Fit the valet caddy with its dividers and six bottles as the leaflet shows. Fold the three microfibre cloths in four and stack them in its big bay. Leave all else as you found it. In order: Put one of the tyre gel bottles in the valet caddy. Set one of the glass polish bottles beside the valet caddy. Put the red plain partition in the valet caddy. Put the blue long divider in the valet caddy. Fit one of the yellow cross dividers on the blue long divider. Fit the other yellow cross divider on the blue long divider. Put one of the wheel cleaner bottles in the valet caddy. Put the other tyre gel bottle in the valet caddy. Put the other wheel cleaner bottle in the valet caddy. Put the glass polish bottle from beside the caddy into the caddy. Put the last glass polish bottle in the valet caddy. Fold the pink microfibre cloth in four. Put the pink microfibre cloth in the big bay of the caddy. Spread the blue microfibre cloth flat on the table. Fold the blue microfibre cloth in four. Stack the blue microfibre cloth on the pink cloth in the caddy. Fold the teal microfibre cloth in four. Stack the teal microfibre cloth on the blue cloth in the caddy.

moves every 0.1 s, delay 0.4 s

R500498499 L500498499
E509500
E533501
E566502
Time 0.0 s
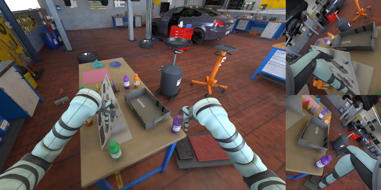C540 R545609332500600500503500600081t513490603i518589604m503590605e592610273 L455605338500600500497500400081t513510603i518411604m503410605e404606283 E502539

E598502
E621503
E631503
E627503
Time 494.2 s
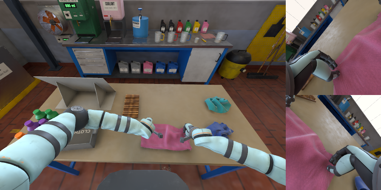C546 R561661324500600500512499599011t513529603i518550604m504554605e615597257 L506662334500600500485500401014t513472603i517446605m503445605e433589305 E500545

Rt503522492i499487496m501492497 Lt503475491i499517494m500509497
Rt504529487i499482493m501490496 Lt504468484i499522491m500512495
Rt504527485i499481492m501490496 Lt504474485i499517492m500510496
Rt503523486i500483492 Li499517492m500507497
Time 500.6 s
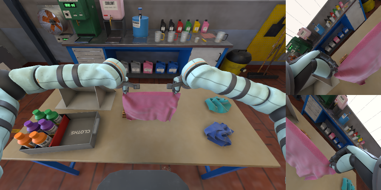C546 R535594344500600499501501600000t510540601i518544604m505548605e603566296 L476593344501600500499500400000t511461602i518454604m502454604e401550305 E500545

hold
hold
hold
hold
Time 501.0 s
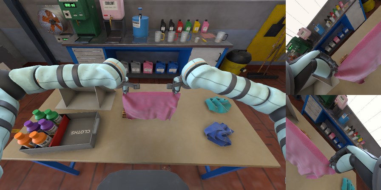C546 R535594344500600499501501600000t510540601i518544604m505548605e603566295 L476593344501600500499500400000t511461602i518454604m502454604e402550305 E500545

hold
hold
hold
hold
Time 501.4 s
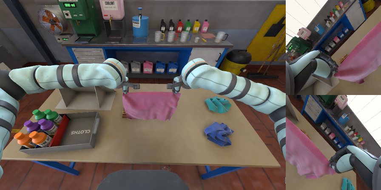C546 R535594344500600499501501600000t510540601i518544604m505548605e603566295 L476593344501600500499500400000t511461602i518454604m502454604e402550305 E500545

hold
hold
hold
hold
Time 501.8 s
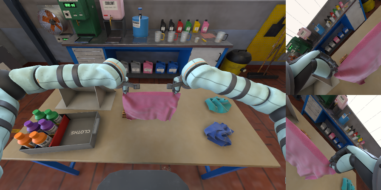C546 R535594344500600499501501600000t510540601i518544604m505548605e603566295 L476593344501600500499500400000t511461602i518454604m502454604e402550305 E500545

hold
hold
hold
hold
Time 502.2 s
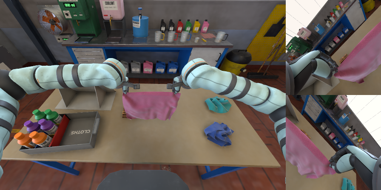C546 R535594344500600499501501600000t510540601i518544604m505548605e603566295 L476593344501600500499500400000t511461602i518454604m502454604e402550305 E500545

hold
hold
R500498504 L499499504
R499498510 L499499511
